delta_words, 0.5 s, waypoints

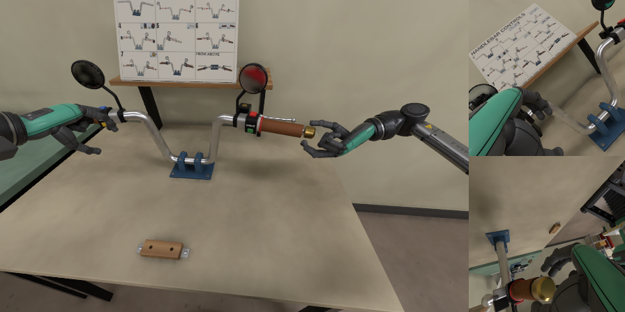R 211 274 401, -89 -11 45, -40 68 -62, 46, tips 15 17 124, 24 77 126, 7 77 125, -10 40 66, -21 38 59. L -330 248 349, 18 88 44, -34 47 -81, 51, tips 15 -14 125, 24 -79 126, 6 -80 125, -10 -40 66, -21 -40 60. Base. Head 3 34. Camera 525, 0 66 75, 100 1 0

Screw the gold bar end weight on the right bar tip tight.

R right 1 up 1 away 1 tipaway 60 tipright 20 open 1i500500500m500500500r500500499l500500500 L right 0 close 1t500500500i500500500m500499500r500500500l500500500 B500500500
